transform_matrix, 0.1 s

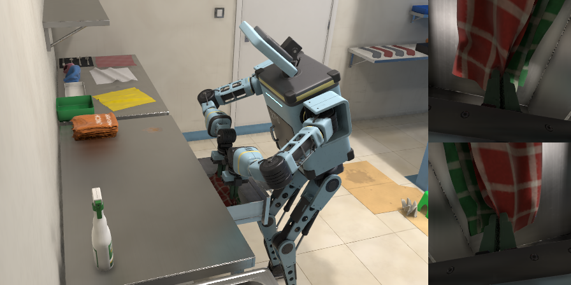R 359 -70 795, 10 0 -99, 99 1 10, 4. L 363 114 795, 5 0 -100, -100 0 -5, 3. Base. Camera 975 1583 1887, -29 -84 -46, -95 31 3
right matrix: -0.014 0.995 0.103 0.359 1.000 0.015 0.000 -0.070 -0.002 0.103 -0.995 0.795; gripper: 0.004
left matrix: 0.003 -0.999 0.046 0.363 -1.000 -0.003 0.002 0.114 -0.001 -0.046 -0.999 0.795; gripper: 0.003
base: 0.000 0.000 0.000

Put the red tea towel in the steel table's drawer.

right matrix: -0.016 1.000 0.008 0.352 1.000 0.016 -0.005 -0.070 -0.005 0.008 -1.000 0.789; gripper: 0.001
left matrix: 0.002 -1.000 -0.021 0.357 -1.000 -0.002 0.000 0.115 0.000 0.021 -1.000 0.788; gripper: 0.001
